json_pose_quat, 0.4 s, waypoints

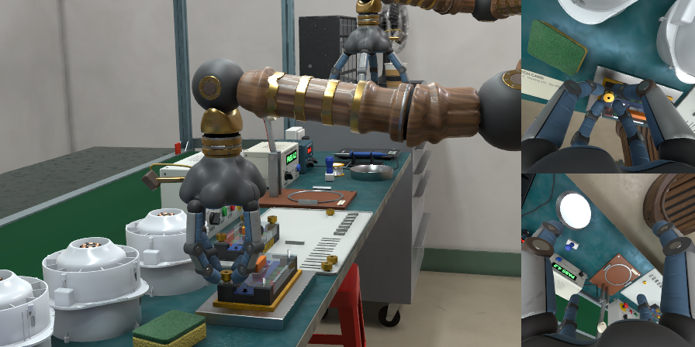R 621 -348 276, 0 0 -100, 0 100 0, 195, tips 0 -110 179, 109 0 179, 0 109 179, -109 0 179. L 666 645 79, 0 0 -100, 90 -44 0, 30, tips 0 25 179, 24 0 178, 0 -25 179, -25 0 178. Base. Camera 272 1627 426, 32 -93 -18, -95 -32 -3
{"right": {"position": [0.621, -0.348, 0.276], "rotation": [0.000, 0.000, -1.000, 0.000], "gripper": 0.195, "thumb": [0.000, -0.110, 0.179], "index": [0.109, 0.000, 0.179], "middle": [0.000, 0.109, 0.179], "ring": [-0.109, 0.000, 0.179]}, "left": {"position": [0.666, 0.645, 0.079], "rotation": [0.002, 0.847, 0.531, 0.001], "gripper": 0.030, "thumb": [0.000, 0.025, 0.179], "index": [0.024, 0.000, 0.178], "middle": [0.000, -0.025, 0.179], "ring": [-0.025, 0.000, 0.178]}, "base": [0.000, 0.000, 0.000]}

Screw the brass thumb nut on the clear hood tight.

{"right": {"position": [0.621, -0.348, 0.275]}, "left": {"position": [0.667, 0.645, 0.073], "rotation": [-0.001, 0.756, 0.654, -0.002], "gripper": 0.029, "ring": [-0.025, 0.001, 0.178]}, "base": [0.000, 0.000, -0.001]}
